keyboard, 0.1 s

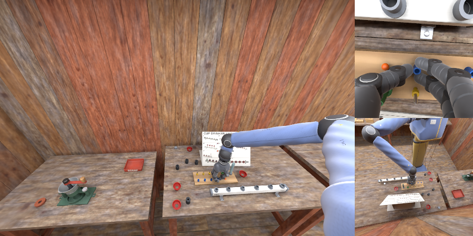R 312 848 555, 1 100 0, -100 1 -5, 1, tips 0 -12 177, 15 11 178, -15 11 178. Base. Camera 887, 0 50 87, 100 0 0

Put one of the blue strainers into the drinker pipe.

> r3 x1
